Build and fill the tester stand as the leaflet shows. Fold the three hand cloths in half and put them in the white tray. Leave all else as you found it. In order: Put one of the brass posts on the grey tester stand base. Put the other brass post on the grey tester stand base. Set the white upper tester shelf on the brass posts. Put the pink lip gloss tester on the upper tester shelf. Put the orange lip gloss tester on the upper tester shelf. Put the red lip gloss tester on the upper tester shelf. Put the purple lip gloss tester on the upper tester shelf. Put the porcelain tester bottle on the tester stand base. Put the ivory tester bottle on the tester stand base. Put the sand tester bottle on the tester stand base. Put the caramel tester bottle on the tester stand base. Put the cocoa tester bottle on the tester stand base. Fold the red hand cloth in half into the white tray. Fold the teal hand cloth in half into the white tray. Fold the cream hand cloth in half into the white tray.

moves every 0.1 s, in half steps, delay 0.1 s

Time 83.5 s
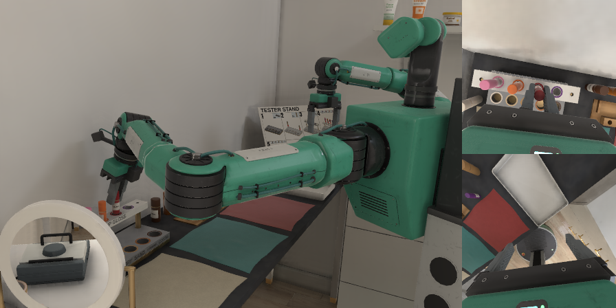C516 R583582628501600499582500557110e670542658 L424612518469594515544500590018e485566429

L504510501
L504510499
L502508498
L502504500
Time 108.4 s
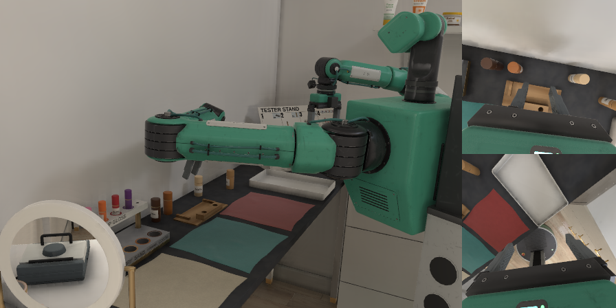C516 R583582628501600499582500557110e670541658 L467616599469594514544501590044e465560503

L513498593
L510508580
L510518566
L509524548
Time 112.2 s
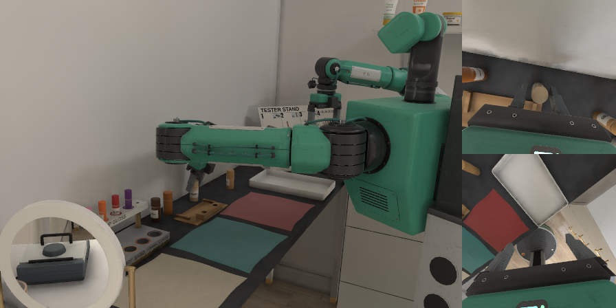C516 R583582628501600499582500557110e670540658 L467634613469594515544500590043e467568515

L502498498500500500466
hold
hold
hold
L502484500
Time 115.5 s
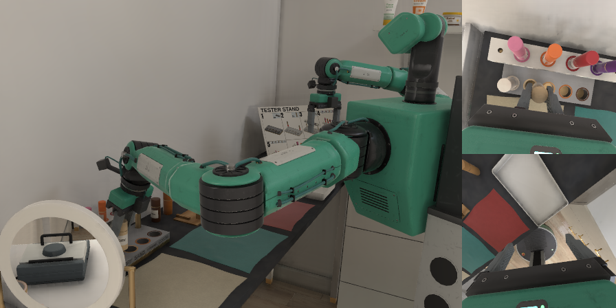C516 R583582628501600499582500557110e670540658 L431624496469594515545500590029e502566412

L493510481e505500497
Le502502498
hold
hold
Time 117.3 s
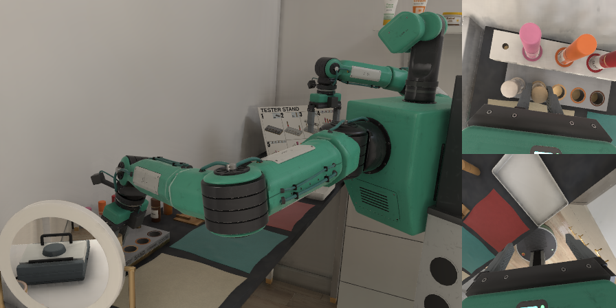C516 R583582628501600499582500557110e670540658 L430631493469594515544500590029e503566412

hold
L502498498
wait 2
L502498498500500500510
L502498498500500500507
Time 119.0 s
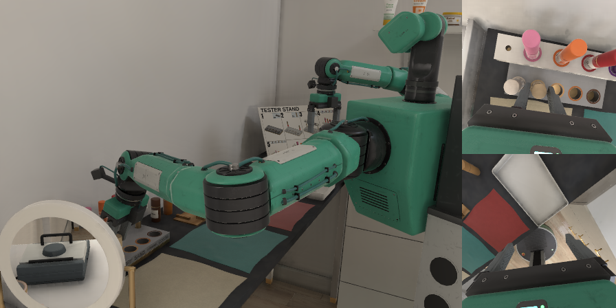C516 R583582628501600499582500557110e670540658 L431624493469594515544500590036e504567410

L526458542e480498515
L538478568e466496527
L546490584e454498540
L551496594e446496549
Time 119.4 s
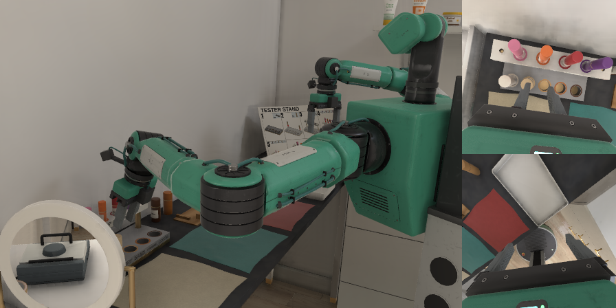C516 R583582628501600499582500557110e670540658 L437617504469594515544500590036e498566416

L553498595
L553496595
L551496594
L551496594
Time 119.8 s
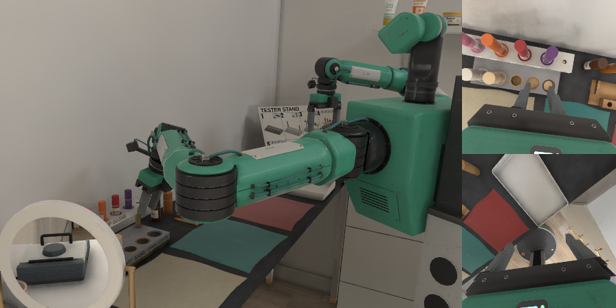C516 R583582628501600499582500557110e670540658 L447617525469594515544501590036e486565428

L553498595
L553498595502500498500
L551496594
Re498500500 L549496596e453492602
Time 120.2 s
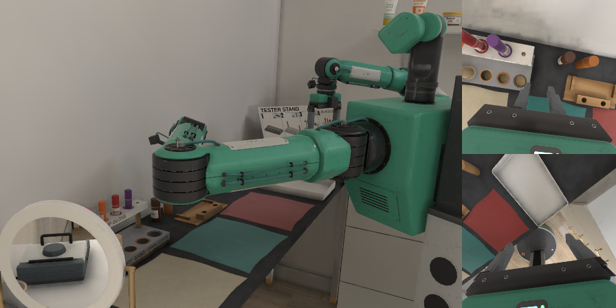C516 R583582628501600499582500557110e670540658 L458617545469594515544500590036e474564447

L548498598500502500500
L546498598
L546500598500504500500
L544500599
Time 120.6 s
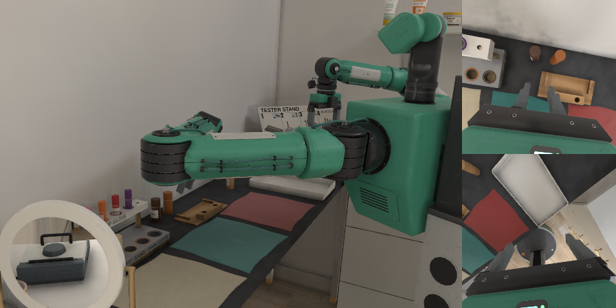C516 R583582628501600499582500557110e670540658 L467617567469594515545501589036e466563470

L544500599502504500500e485496615
L542500597502504498500e492490608
L542498597500504498500e498494609
L544498597500504500500
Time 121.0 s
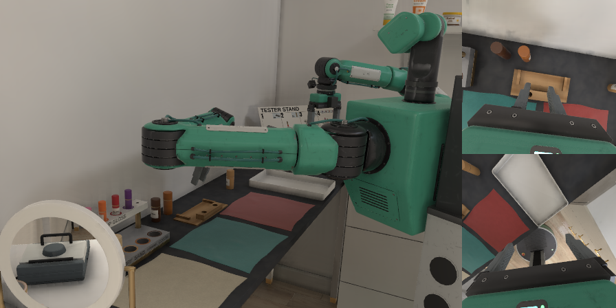C516 R583582628501600499582500557110e670540658 L476617588470594516547500588036e464562494

L544500599
L542500597502504500500
L542500597
L542500599500504500500e529500603
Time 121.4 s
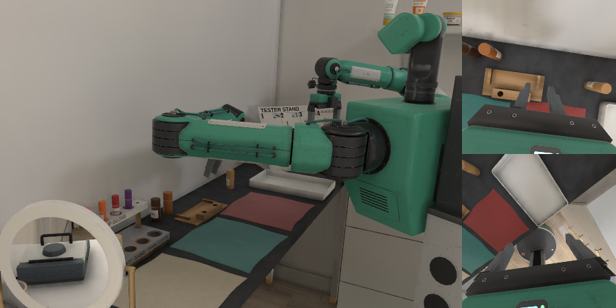C516 R583582629501600499582500557110e670540658 L486618613470594517550500587036e468563517

L542500597500504500500e536496602
L543500595502504500500e540500597
L540502589502504500500e540506585
L531504577e541508577
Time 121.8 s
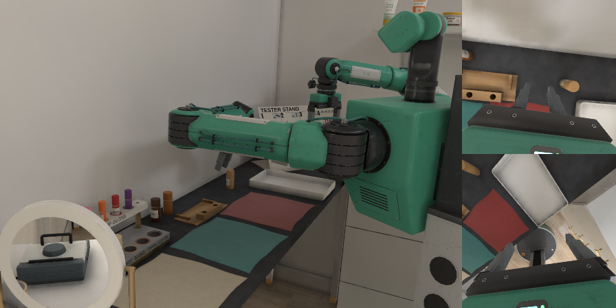C516 R583582629501600499582500557110e670540658 L495618633471594517552501585036e476563538

L525508566502502500500e537510564
L519516551e531514549
L512516540
L506516527
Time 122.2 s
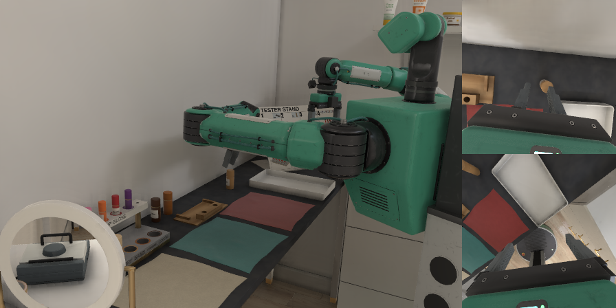C516 R583582629501600499582500557110e670540658 L498621645471594518553500585036e483564549

L504510517
L503504507
L502500500
hold
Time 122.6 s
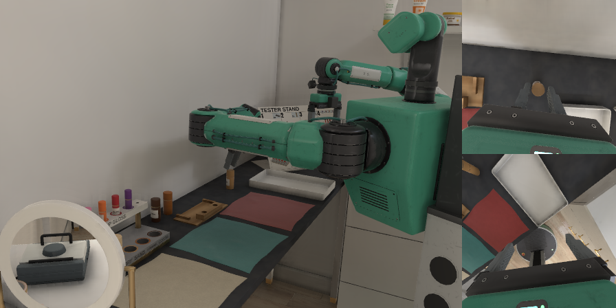C516 R583582629501600499582500557110e670540658 L499623648471594518553500585036e484565551

hold
hold
hold
L500500498
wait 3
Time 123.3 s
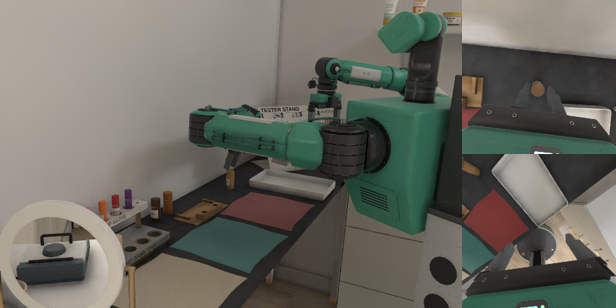C516 R583582629501600499582500557110e670540658 L499623648471594518553500585036e484566551

L500506498500500500508
L498516498
L498526498500502500500
L500530498
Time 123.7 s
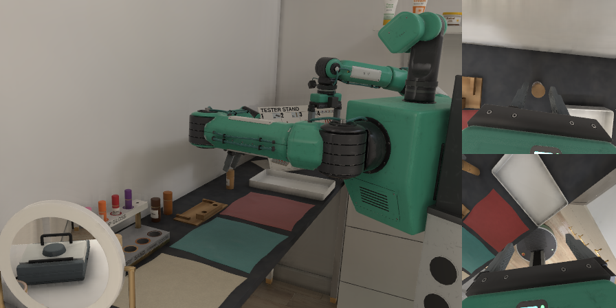C516 R584582629501600499582500557110e670540658 L499627648471594518553500585044e484567551

L501528496
L500524498
L500520498
L502514498
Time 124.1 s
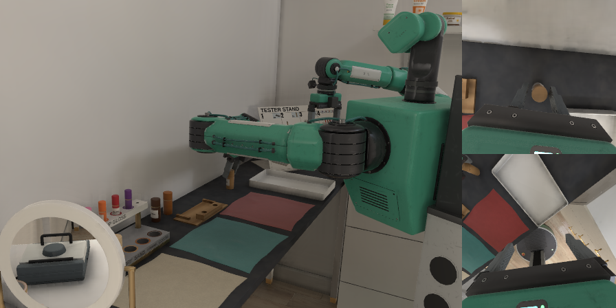C516 R583582629501600499582500557110e670540658 L499633648471594518553500584044e484571551

L500506498
hold
hold
hold
L500496498500500500460
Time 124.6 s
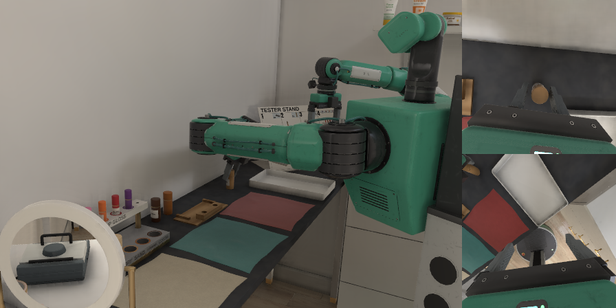C516 R583582629501600499582500557110e670540658 L499634648471594518553500584044e485571551

L500496498500500500460
L502498498500500500463
hold
hold
L500498498
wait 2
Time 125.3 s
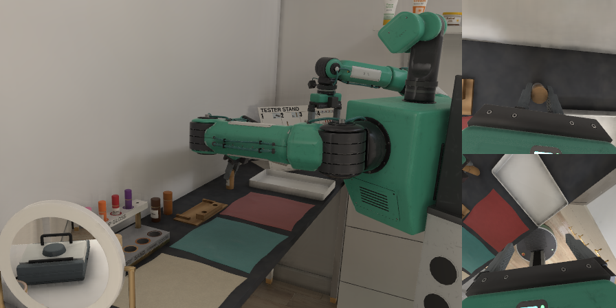C516 R583582629501600499582500557110e670540658 L499633648471594518554500584029e485571551

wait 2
L500486498
L500470498e501482504
L499448494e496468497
L497438481
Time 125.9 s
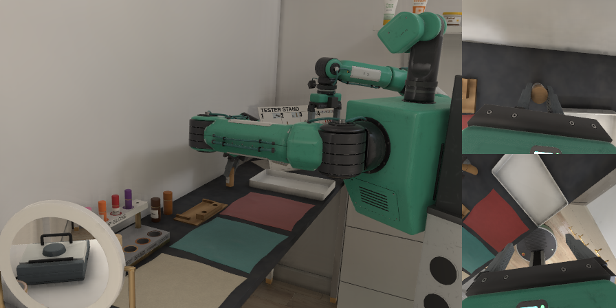C516 R584582629501600499582500557110e670540658 L498626648471594518554500584029e484567550

L485450451500498500500
L471472419500494500500
L464490402500494500500
L461494395500494500500e453498410
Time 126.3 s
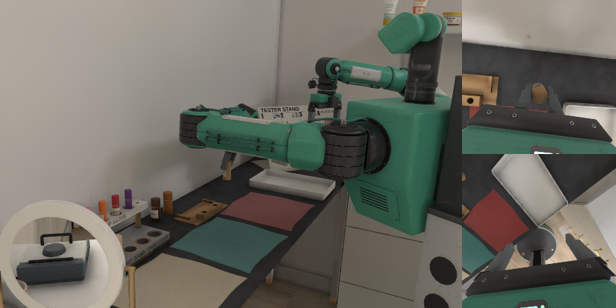C516 R583582629501600499582500557110e670540658 L493621634470594518551500586029e476564537

L463496394500494500500e459494407
L463496394500494500500e464496404
L463498392498494500500e468502400
L463496394498494500500e474502399
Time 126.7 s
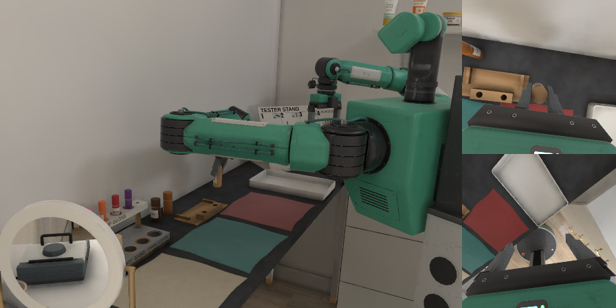C516 R583582629501600499582500557110e670540658 L485620611470594517548500588029e467563516

L463496394498494500500e481500398
L463498394500494500500e487500395
L459498395e492502388
L457498397e500500389
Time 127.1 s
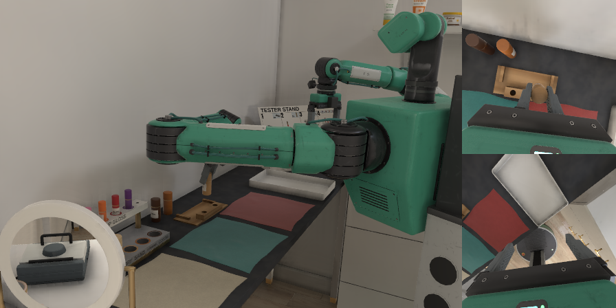C516 R583582628501600499582500557110e670540658 L477620588469594516545499590029e464563492

L456498399
L456498401
L456498401498500502500
L454498400
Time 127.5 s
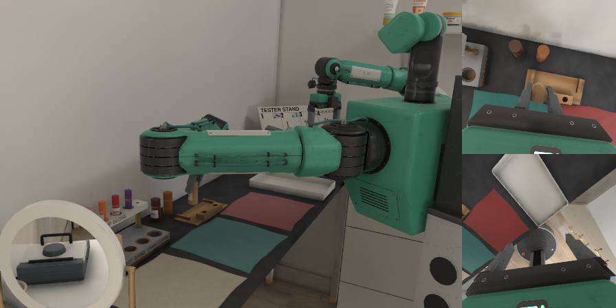C516 R583582628501600499582500557110e670540658 L467620567470594516545499589029e467564467

L456498401
L454498400
L454498400
L454498400
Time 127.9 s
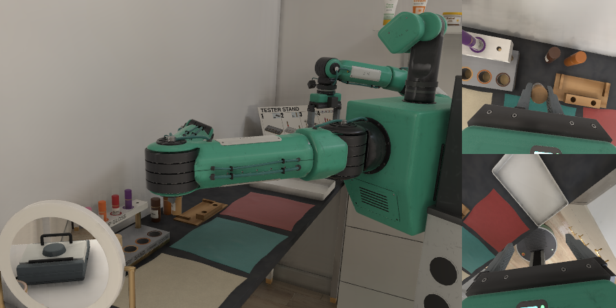C516 R583582628501600499582500557110e670540658 L457621545470594516545499589029e476564444

L452500402
L451502406
Re498500500 L451502408498498502500e550506437
L452502412e547510444
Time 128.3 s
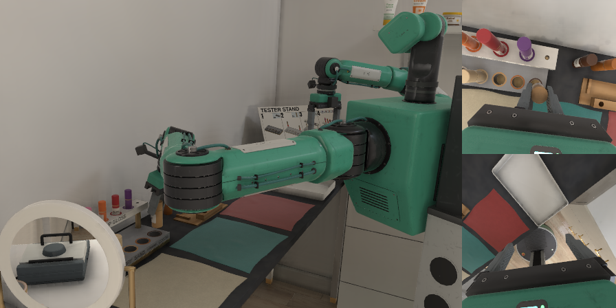C516 R583582628501600499582500557110e670540658 L446622524470594515544500590029e488565426

L457502423
L465502432
L472506445
L480510459
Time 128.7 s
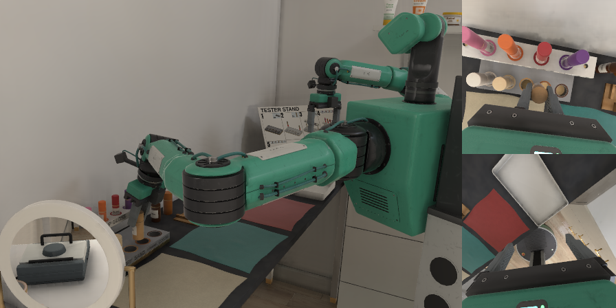C516 R583582628501600499582500557110e670540658 L438623509469594515544500590029e496565418

L486512472
L492510483
L499504492
L503498496
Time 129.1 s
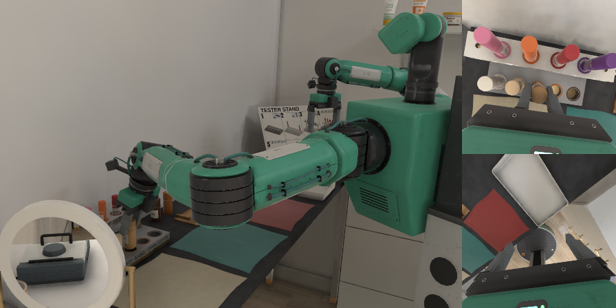C516 R583582628501600499582500557110e670540658 L435626505469594515544500590029e498565416

hold
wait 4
L504496503
hold
hold
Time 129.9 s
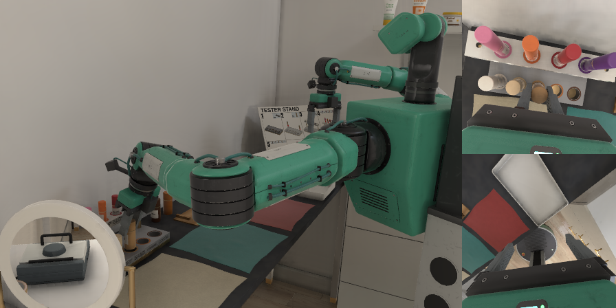C516 R583582628501600499582500557110e670540658 L436626505469594515544500590029e498565416

hold
L503500496
L503502496
L502504498
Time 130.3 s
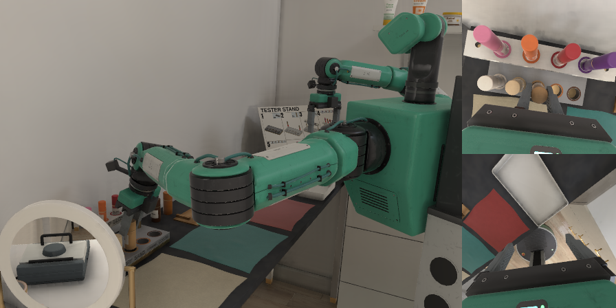C516 R583582628501600499582500557110e670540658 L436627505469594515544500590029e498565416

L502504498
L502508498
L502510498
L504510501
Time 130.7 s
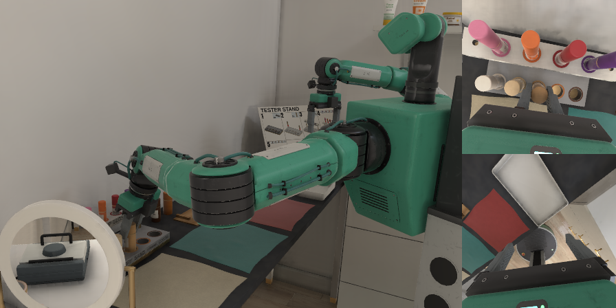C516 R583582628501600499582500557110e670540658 L436629505469594515544500590029e498565416

L504510501
L502510500
L502508500
L504504501
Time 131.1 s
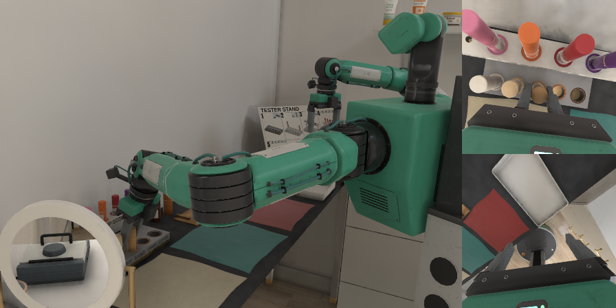C516 R583582628501600499582500557110e670540658 L436631505469594515544500590029e497564416

L504502499
hold
hold
L502500500500500498510
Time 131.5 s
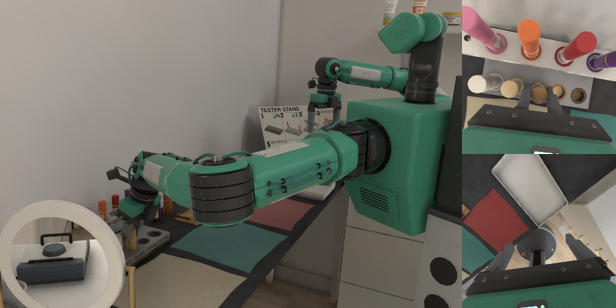C516 R583582628501600499582500557110e670540658 L436631505468594515544500590029e497564416

L502498500500500498507
hold
hold
hold
hold
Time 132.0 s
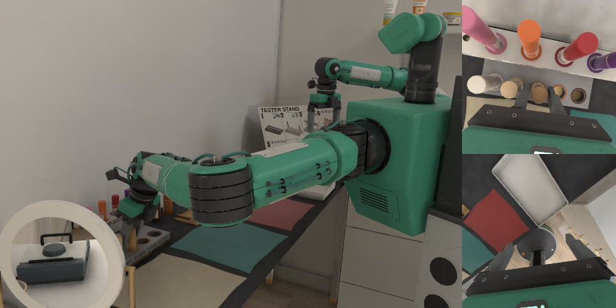C516 R583582628501600499582500557110e670540658 L436632505469594515544500590036e497564416

hold
L504484499e500506498
L505470497e507508497
L507452497e505506495
L510442499e502502498
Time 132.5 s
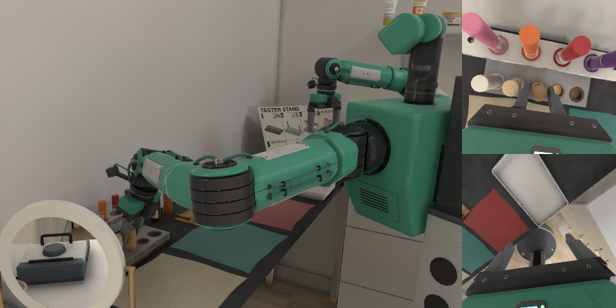C516 R583582628501600499582500557110e670540658 L436627505469594516544499590036e498565415

L518448517
L526460540
L537478566
L544490583
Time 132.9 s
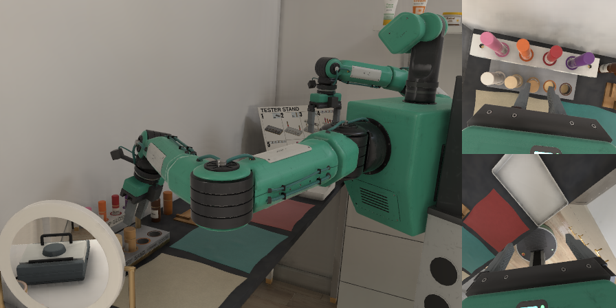C516 R583582628501600499582500557110e670540658 L441618513470594516544499590036e494565419

L551496592
L553498595
L551498594
L553498595
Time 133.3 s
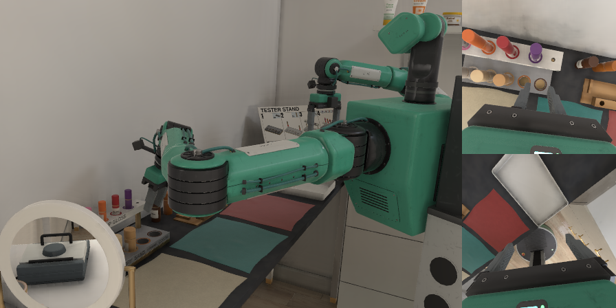C516 R583582628501600499582500557110e670540658 L451617533469594515544500590036e482564433

L553498595
L549498594
Re498500500 L532498598e453492600
L512500599
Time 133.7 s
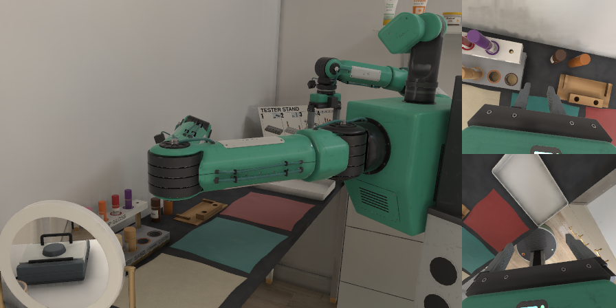C516 R583582628501600499582500557110e670540658 L460617551469594515544500590036e471564454

L488498595502502500500
L471502587
L465502576
L468504564
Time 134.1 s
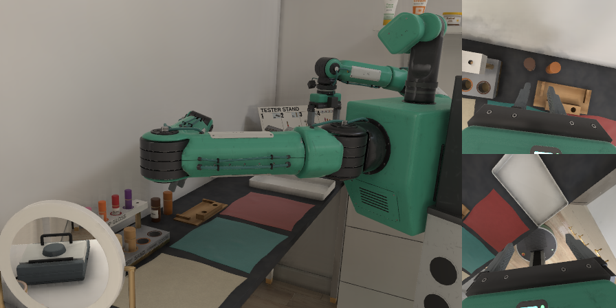C516 R583582628501600499582500557110e670540658 L455618573470594515544500590036e466564472

L473510549
L477518531
L483518518
L488512510
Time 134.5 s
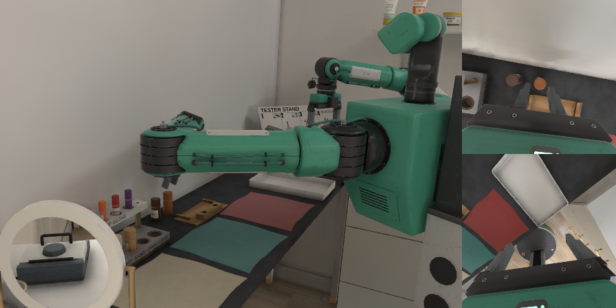C516 R583582628501600499582500557110e670540658 L450621581469594515545500590036e465565480

L495504505e498496512
hold
L502496500500500500500
hold
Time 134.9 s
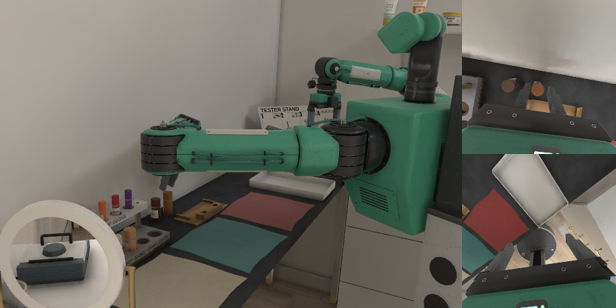C516 R583582628501600499582500557110e670539658 L449622582469594516545500589036e465564481

L502498498500500500508
L502508498
L502518498
L500528498
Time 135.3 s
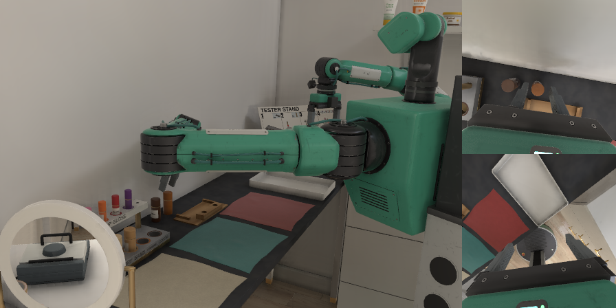C516 R583582628501600499582500557110e670539658 L449625582469594515545500590044e465565481

L500532500
L502532500
L502526498
L502520498500500500500
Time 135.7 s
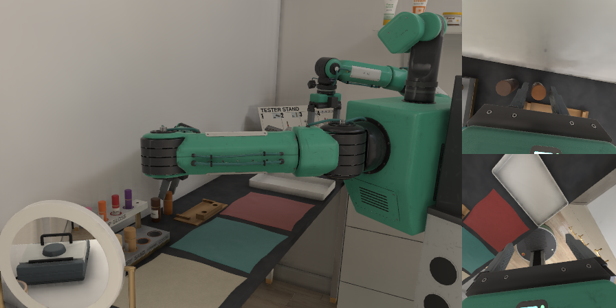C516 R583582628501600499582500557110e670539658 L448631582469594515545500589044e465568481

L502514498
L502506500
hold
hold
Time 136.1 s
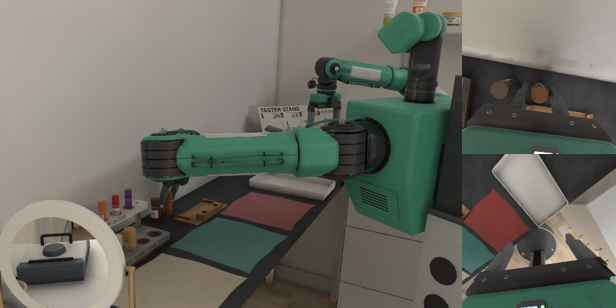C516 R583582628501600499582500557110e670539658 L448634582469594515545500590044e465568482

hold
L502498498500500500460
L502498498500500500460
L502498498500500500460
L502498500500500500471
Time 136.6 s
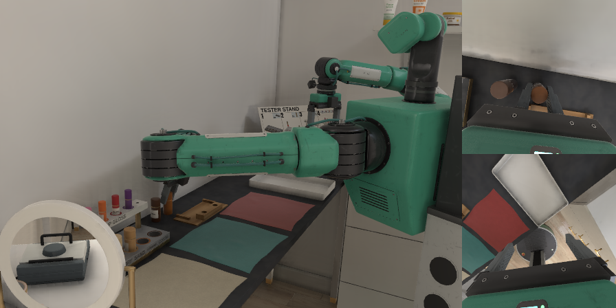C516 R583582628501600499582500557110e670539658 L448634582470594515545500589029e465568482

hold
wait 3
L502484498
L504468499
L509450493
